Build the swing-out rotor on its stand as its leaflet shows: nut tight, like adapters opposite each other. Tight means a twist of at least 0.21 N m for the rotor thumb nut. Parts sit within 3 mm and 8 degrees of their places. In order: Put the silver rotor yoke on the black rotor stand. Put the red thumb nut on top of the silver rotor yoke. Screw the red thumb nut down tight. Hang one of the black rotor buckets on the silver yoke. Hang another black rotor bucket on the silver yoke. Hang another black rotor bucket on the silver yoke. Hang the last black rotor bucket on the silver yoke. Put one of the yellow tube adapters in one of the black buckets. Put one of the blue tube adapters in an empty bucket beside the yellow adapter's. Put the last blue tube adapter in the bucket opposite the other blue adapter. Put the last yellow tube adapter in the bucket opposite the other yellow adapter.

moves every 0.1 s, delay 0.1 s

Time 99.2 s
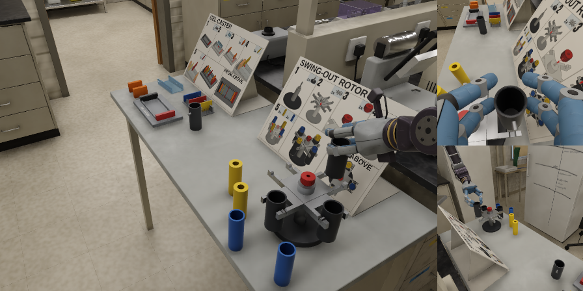C536 R568612416467556576592499540029t518477647i518523647m482527647r482474647e618487371

Rr500522493
R500500500499501500500t500498500i500502500m500479493r500520493
R500501500499502500500t500495500i500506500m500482493r500517494
R500502500500504500500t500495500m500483494r500516494
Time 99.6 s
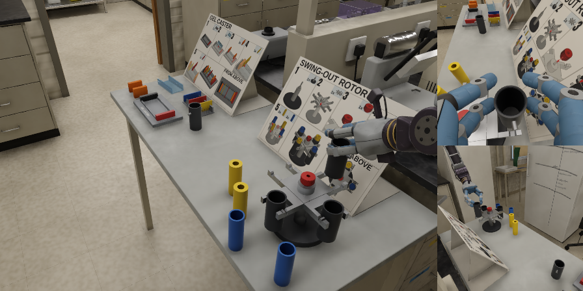C536 R568612416468557576592499539032t518476647i518524647m482527647r482474647e617487371

R500504500500505500500
R500504500499505500500m500484494r500516494
R500506500499504500500
R500509499m500485495r500515495
